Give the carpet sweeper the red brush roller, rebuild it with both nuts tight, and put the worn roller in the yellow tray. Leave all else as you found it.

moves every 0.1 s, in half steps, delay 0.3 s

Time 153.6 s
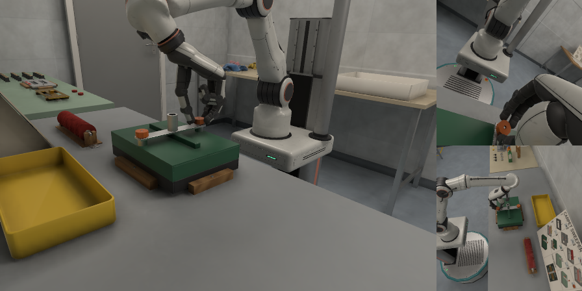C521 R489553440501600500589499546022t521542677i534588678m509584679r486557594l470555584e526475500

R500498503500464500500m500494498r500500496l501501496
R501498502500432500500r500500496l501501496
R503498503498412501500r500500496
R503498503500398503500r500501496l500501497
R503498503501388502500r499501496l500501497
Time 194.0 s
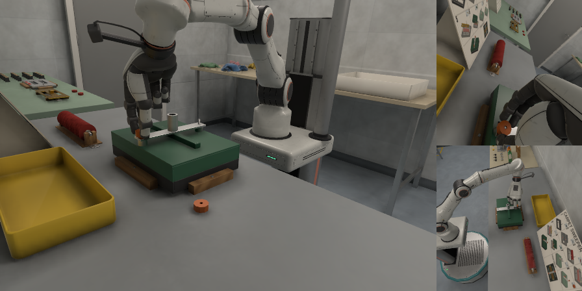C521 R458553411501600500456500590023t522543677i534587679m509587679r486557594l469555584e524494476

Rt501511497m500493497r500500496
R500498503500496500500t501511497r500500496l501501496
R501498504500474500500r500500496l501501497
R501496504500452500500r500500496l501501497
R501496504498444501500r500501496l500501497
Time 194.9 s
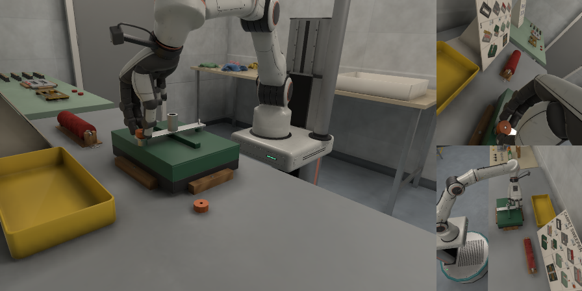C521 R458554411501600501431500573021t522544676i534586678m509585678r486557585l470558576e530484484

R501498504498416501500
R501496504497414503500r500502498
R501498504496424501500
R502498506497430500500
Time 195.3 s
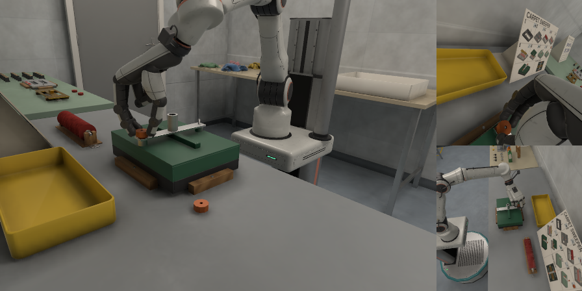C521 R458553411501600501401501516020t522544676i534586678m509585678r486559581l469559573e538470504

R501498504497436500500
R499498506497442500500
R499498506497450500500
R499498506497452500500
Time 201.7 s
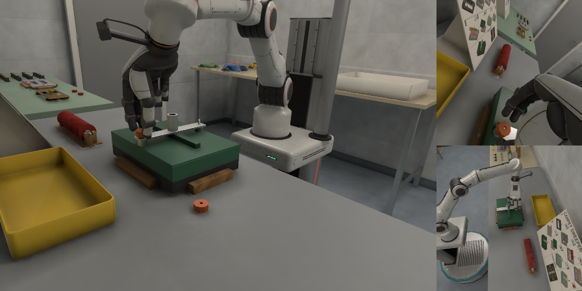C521 R458553411500600499454500589042t521535676i533598678m509598678r486557594l470555584e525493477

hold
hold
Rt500502500i500497500m500497500
Rt500504500i500494500m500494500
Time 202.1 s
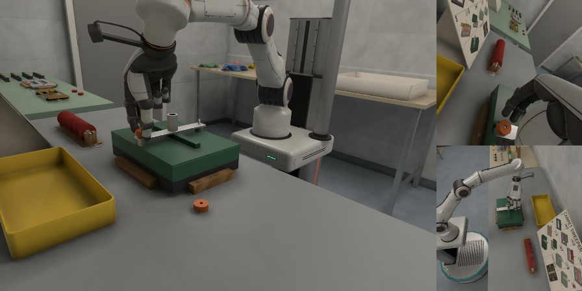C521 R458553411501600500456501590042t521535676i533598678m509598678r486557594l470555584e524494476

hold
Rt500503501i500494500m500494500
Rt500503501i500494500m500494500
Rt500504500i500494500m500494500
Rt500506500i500494500m500494500
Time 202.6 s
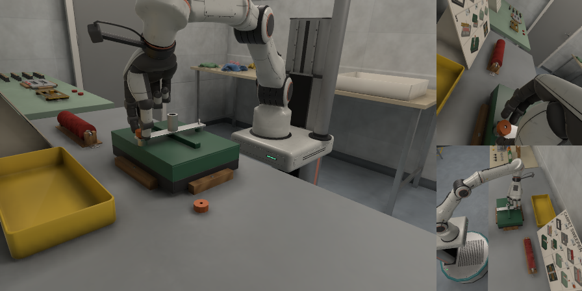C521 R458553411501600500456501590034t522538676i533593678m509593678r486557594l470555584e524494476

Rt500506500i500499500m500494500
Rt500501499i500497499m500499499
Rt500505498i499495498m499497498r500500499
Rt500510497i499492498m499495497r500500496l501501497
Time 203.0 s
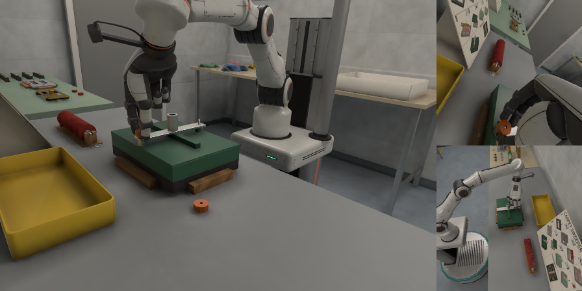C521 R458553411501600500456501590023t522542677i534588679m509586678r486557594l470555584e524494476

Rl501501496
R501496502500496500500t501511497m500495498r500500496
R500496503500476500500t501511497i499492498r500500496l501501496
R500496503500454500500t501512497m500494498r500500496
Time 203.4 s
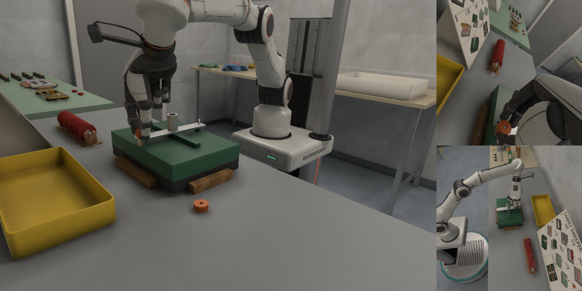C521 R458554411501600500456501590021t521544676i534587678m509585678r486557592l470556583e524494476

R500496503498444501500r500501496l500501497
R500496503498440501500i498492497r500501496l500501497
R500496503498430501500r500501496l500501497
R500498503497422500500
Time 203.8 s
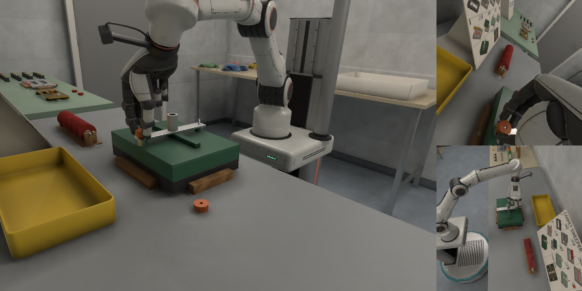C521 R458553411501600501440500580020t522544676i534586679m509584678r486557587l470557578e527488480

R501496504496418501500m500495498r499501497l500501497
R501496504496414501500
R500496503496416501500
R500496503496422501500r500502499
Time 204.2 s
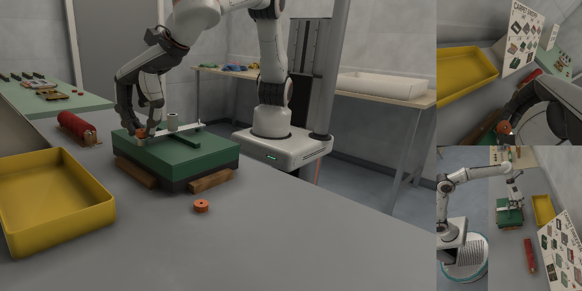C521 R458553411502600501408501540020t521544676i534586678m509584678r486558582l470558574e535475494

R503496503496432501500
R503498503496436501500
R501498504497442500500
R500496503497448500500
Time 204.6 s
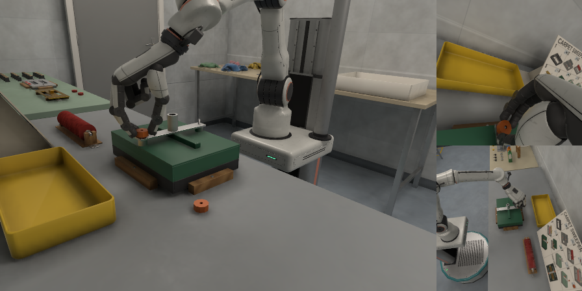C521 R457553411501600501402502479020t522544676i534587678m509584678r486559580l469559572e540467510

R500496503497452500500
R501496504497454500500
R500496503497454500500
R500498503497454500500
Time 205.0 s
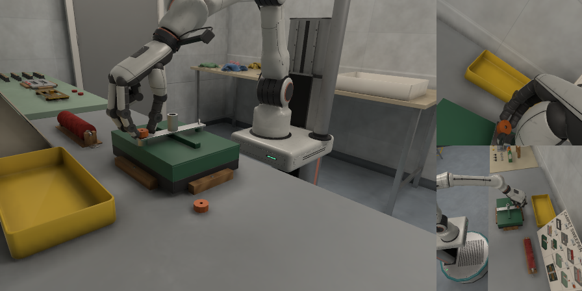C521 R457553411501600501422501438020t522545676i534587678m509584678r486560579l469559572e540465516

R498496504499454498500
R498496504499452498500
R500496503497452497500
R500496503497448497500
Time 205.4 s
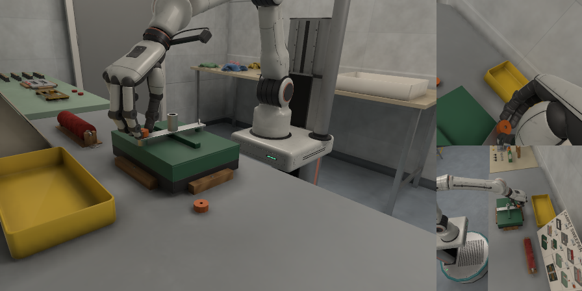C521 R457553411500600501448501414020t522545676i534587678m509584678r486560579l469559572e538466517

R500496503499442498500
R498496501499434498500
R498496501500430497500
R498496501500426497500
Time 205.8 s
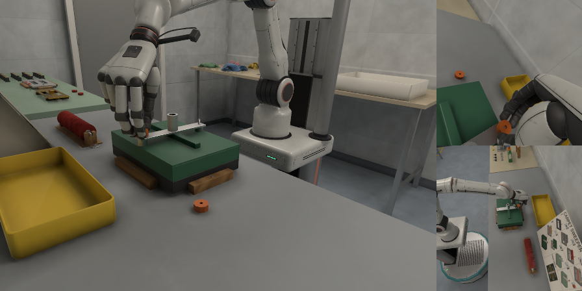C521 R457553411500600500489500401020t522545676i534587678m509584678r486560579l469559572e529469513

R498496501500422497500
R498496501500424497500
R498496501500430497500
R498496501502438496500
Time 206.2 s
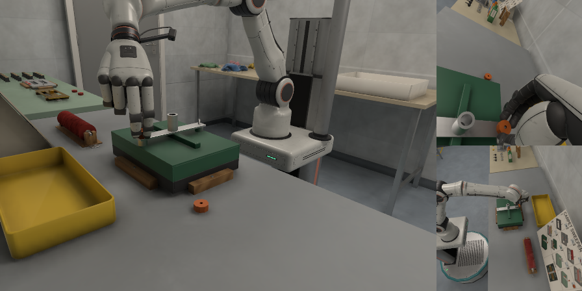C521 R457553411499600500535500407020t522544676i534587678m509584678r486560579l469559572e519475507

R498498501503442497500
R500498503504460499500
hold
hold
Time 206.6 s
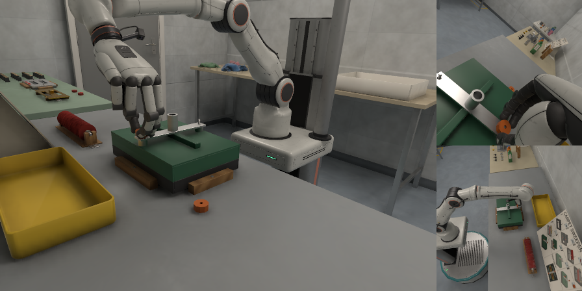C521 R457553410500600498579499438020t523545676i534587678m509584678r486560579l469559572e506489496

R498496504502500499500
hold
Rt499510497m500496498r499501500
R498496504500502500500t499504499i499496499m500498499r500501500
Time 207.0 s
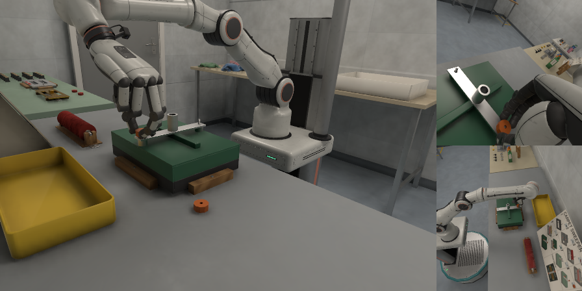C521 R457553410501600499588499453020t523545676i534587678m509584678r486560579l469559572e502497491

R498496504500506500500t500499500i500501500m500501500r500499500
R498496504500508500500t500499500i500501500r500499500
R500496503500508500500t500498500i500501500m500501500
R500496503500524500500t500498500i500502500m500502500
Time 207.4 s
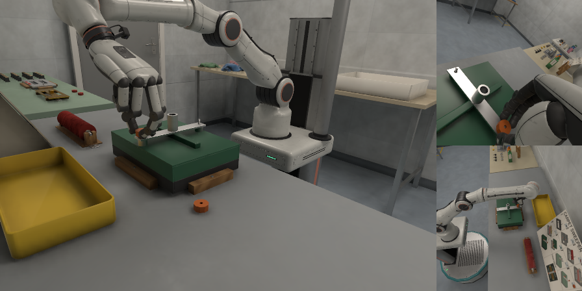C521 R457553410501600499588499453020t523545676i534588679m509584678r486561580l469559572e502497490

R501498504500546500500t500496500i500504500m500503500
R501496504498560501500t500491500i500509499m500511499r500500505l500498505
R501496504498568501500t500493500i500507499r500499505
R501494504498576501500t499496500m500507500r500498510l501498508
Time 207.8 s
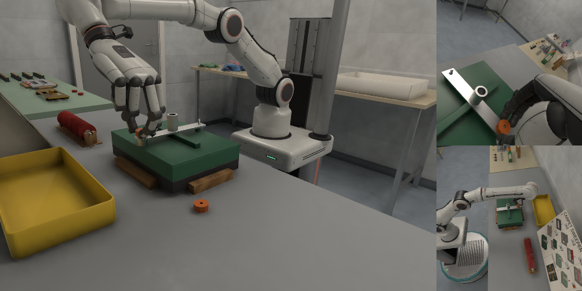C521 R457553410501600500583499444025t522542676i534590679m509587678r486560580l469559572e504494493

R502494506497582503500l501499505
R502494506497578503500r500499506l500500504
R504496505498570504500l500500502
R503498503498566504500r500500503l500500502
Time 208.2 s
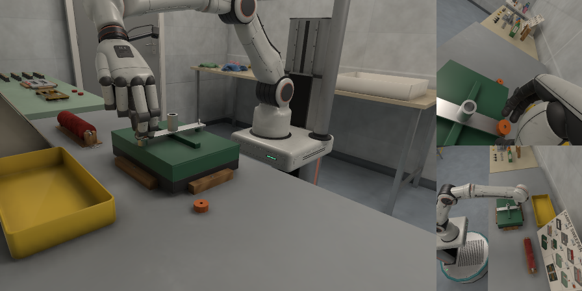C521 R457553411502600501538500407042t522535677i534598678m509598678r486558589l469556580e519475507

R503498503498562504500l501500502
R503498503500554503500l501499502
R503498503500548503500
R503498503500548503500
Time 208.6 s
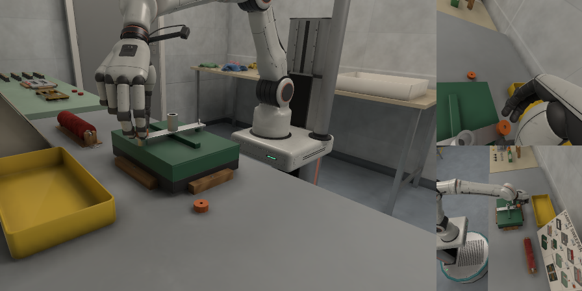C521 R457552411502600500491501400043t521534677i534599678m509598678r486557593l469556583e529469513

R504496502500548503500
R504496502500546503500
R504498502503546503500
R503498500503546503500
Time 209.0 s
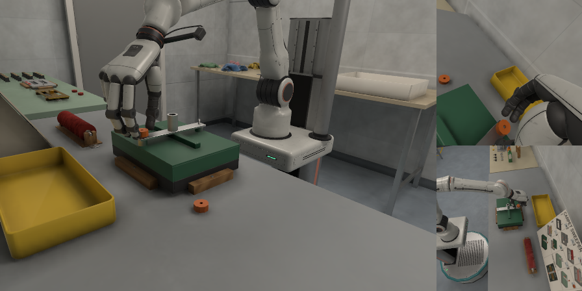C521 R457553411502600500453501412043t521534677i534599678m509598678r486557594l470555585e537466517

R503498500501546502500
R503500503501550502500
R501500502501558502500
R503498500503564503500
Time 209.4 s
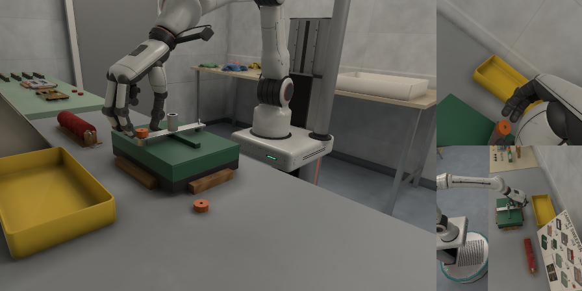C521 R457552411502600499425501434043t521534677i534599678m509598678r486557594l470555585e540465517

R501498502504570502500
R500500500503578500500
R502502499503586500500
R502502499504586499500
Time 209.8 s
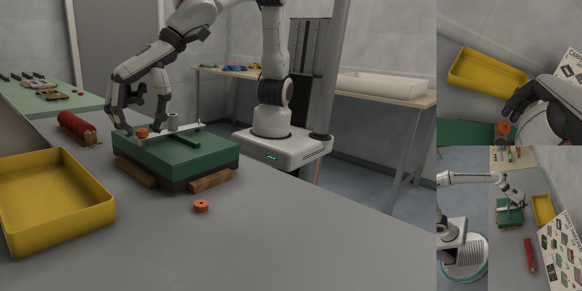C521 R458552412501600499404501472043t521534677i534599678m509598678r486557594l470555585e541466513

R502502499504582499500
R503502500504578499500
R501502502504570499500
R500502503503562497500
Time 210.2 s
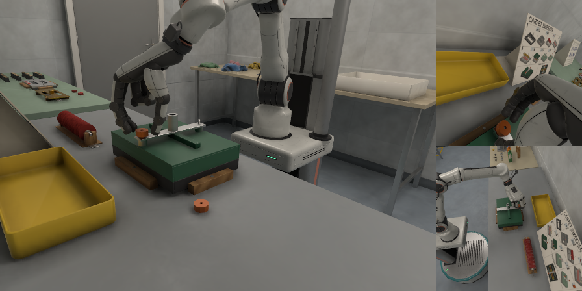C521 R458552411501600498406501534043t521534677i534599678m509598678r486557594l470555585e536473498

R500502503503556497500
R500504500502548499500
R500504500502528499500
hold
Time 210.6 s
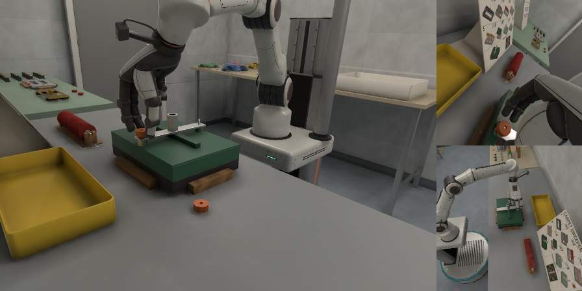C521 R458552411500600499441501581043t521534677i534599678m509598678r486557594l470555585e527489479

R501500504
hold
Rt500504500i500497500m500496500
Rt500505500i500496500m500495500
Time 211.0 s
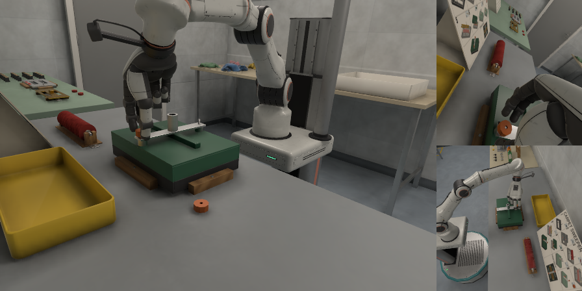C521 R458553411500600500456500590043t521534677i534599678m509598678r486557594l470555585e524495476

Ri500496500m500495500
Rt500504500i500496500m500495500
Rt500504500i500496500m500495500
Rt500504500i500496500m500495500
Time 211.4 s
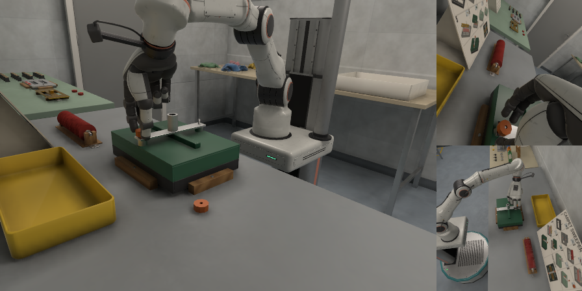C521 R458553411501600500456500590035t521538677i534595678m509594678r486557594l470555585e524495476

Rt500504500i500496500m500495500
Rt500504500i500496500m500495500
Rt500504500i500495500m500499500
Rt500501500i499499500m500498499
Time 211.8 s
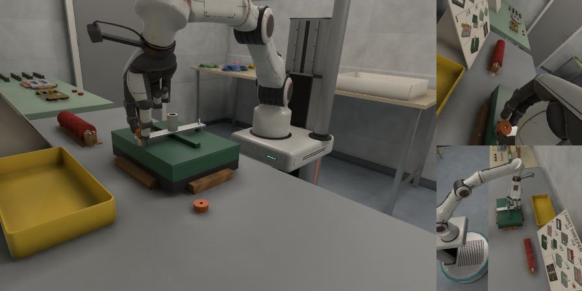C521 R458553411501600500456500590026t522542677i534591678m509588678r486557594l470555585e524495476

Rt500506498i499498499m499496498r500500498l500500498
Rt500509497i499497498m499494497r500500496l501500496
R500498503500494500500m500495498r500500496l501501496
R501498504500472500500i499496499m500495498r500500496l501501496
R501496504500452500500r500500496l501501496
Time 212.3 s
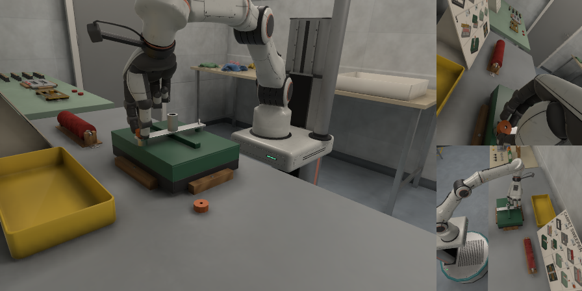C521 R458553411501600500456500590022t522544677i534588678m509586678r486557594l470555584e524495476

R501496504498446501500t500509498i499495499r500500496
R501498504498440501500t500511498m500495499r499501496l500501497
R501498504497430500500t500512497i499494499m500494498r499501496l500501497
R501498504497422500500r500501496l500501497
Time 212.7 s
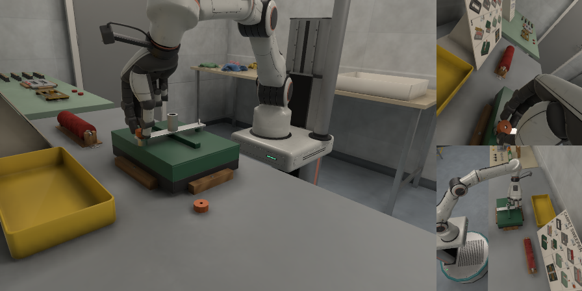C521 R458553411501600501435500576020t522545676i534588678m509585678r486557587l471557578e529485483

R499498506497416500500r500501496l500501497
R499498506497414503500t499512497i499494498
R501498504496416501500r499502498l500501499
R501498504496424501500
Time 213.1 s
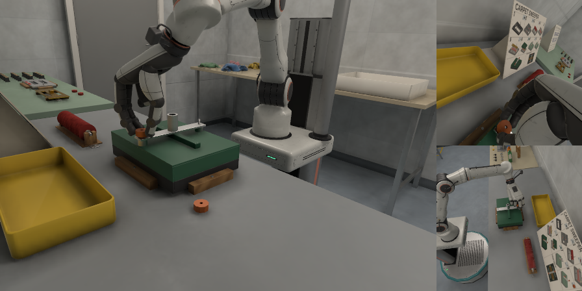C521 R458553411501600501408501539019t522546676i534588678m509585678r486558583l470558574e535475495

R499498506496434501500
R499498506497434500500r500502499
R499498506497440500500
R498498504497450500500
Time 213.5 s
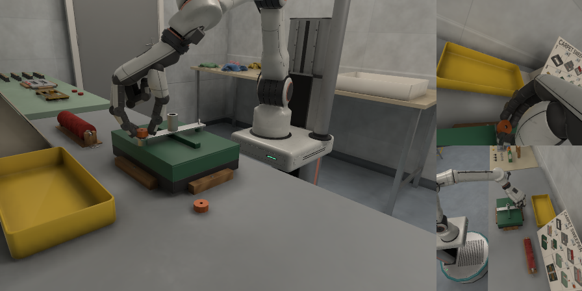C521 R458553411501600501403501477019t522546677i534588678m509585678r486559580l469559572e540467510

R498498504497454500500
R498498504497454500500
R498498504497454500500
R498498504497454500500
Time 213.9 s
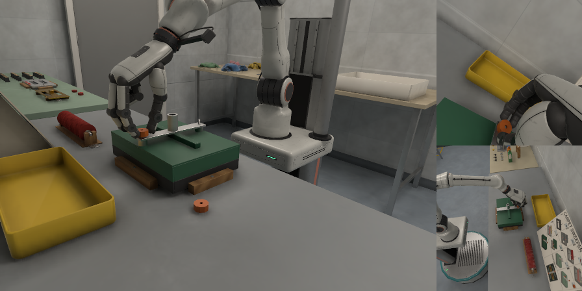C521 R458553411501600501425501434019t522546677i534588678m509585678r486561579l469559572e540465517

R498498504499454498500
R498498504497452497500
R497498503497452497500
R497498503499450498500t498511497
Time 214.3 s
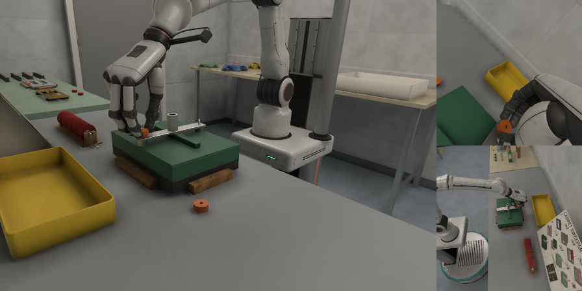C521 R458553411500600501453501412019t522546677i534588678m509585678r486561579l469559572e537466517

R498498501499440498500
R498498501499434498500
R497498503499430498500
R498498501500426497500
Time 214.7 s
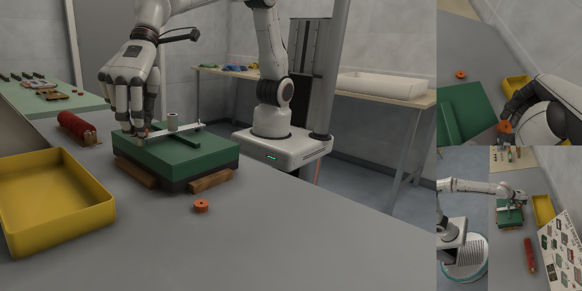C521 R457553411500600500484500401019t522546677i534588678m509585678r486561579l469559572e532468514

R497498500500422497500
R497498500500424497500
R498498501500430497500
R500498500502436496500
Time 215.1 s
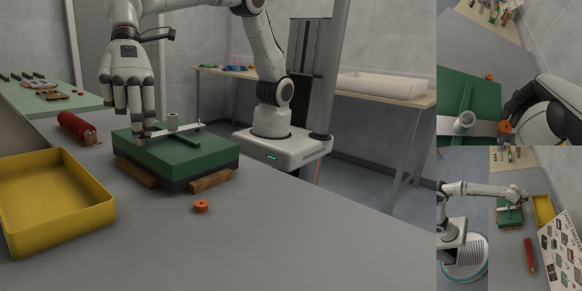C521 R457553411499600500537500407019t522546677i534588678m509585678r486561579l469559572e519475507

R499498498503442497500
R500498500503464497500
hold
hold
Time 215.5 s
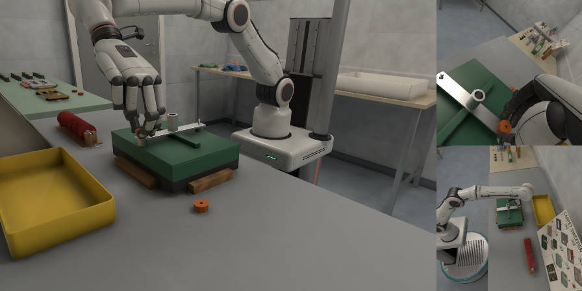C521 R457553411500600498579499439019t522546677i534588678m509585678r486561579l469559572e506490495

hold
R500498503500502500500t499506498i500497499m500497499
R500498503500504500500t500499500i500499500m500499500
R500498503500506500500i500501500m500501500
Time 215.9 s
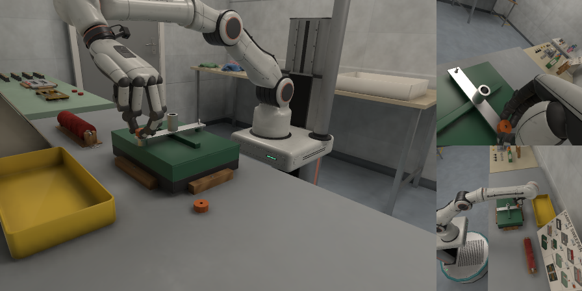C521 R457553411501600499588499453019t522546677i534588678m509585678r486561579l469559572e502497491

R500498503500512500500t500499500i500502500m500502500
R500496503500532500500t500498500i500502500m500502500
R500496503500552500500t500497500i499503500m500503500
R501494504498562501500t500492500i499508500m500510500r500498505l501498503
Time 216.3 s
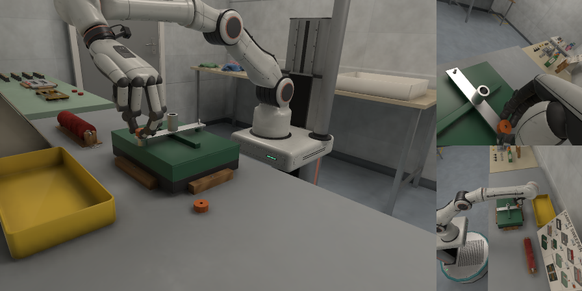C521 R457553411501600500586499449022t522544677i534590678m509587678r486561579l469559572e503495492

R501496504497568503500t500492500m500510500l501496505
R501494504497576503500i500504500r500496506l500499506
R503494503497580503500r500498507l500499504
R504494505497576503500t500499500r500499506
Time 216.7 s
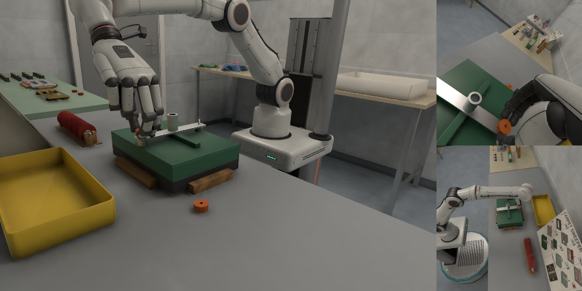C521 R457553411502600501565500424031t522540677i534594678m509592678r486560581l469559573e510485499

R504496505497570503500r500501505l500500502
R503496503498566504500r500500503l501500502
R503496503498560504500r500500503l501500502
R504496502498552504500l501500502
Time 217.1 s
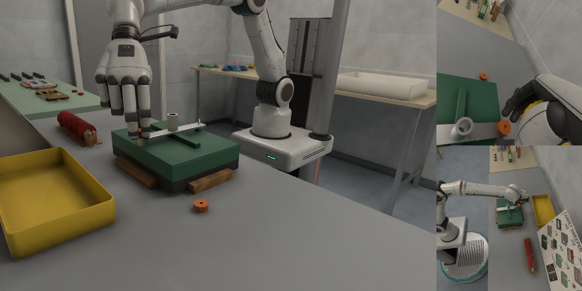C521 R457552411502600501512501401042t522535677i534598678m509598678r486557590l469556580e524472510

R503498503500546503500l500500503
R504498502500546503500
R504498502500546503500
R504498502503546503500
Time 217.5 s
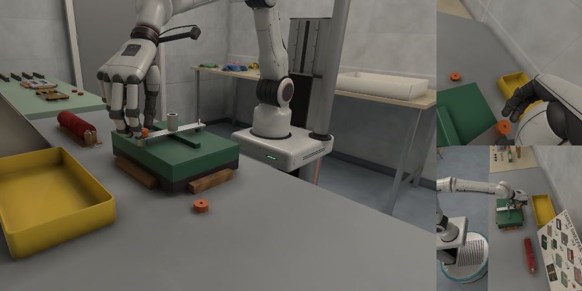C521 R457552411502600500467500406042t522535677i534598678m509598678r486557594l470556582e534467516

R504498502503546503500
R503498500501546502500
R501496502501546502500
R501498502501550502500
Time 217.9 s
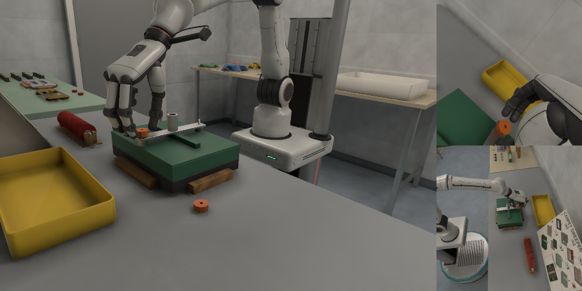C521 R457553412502600500436501423042t522535677i534598678m509598678r486557594l469556584e539465518

R503498500501560502500
R503498500503566503500
R503498500504570502500
R503500500503578500500
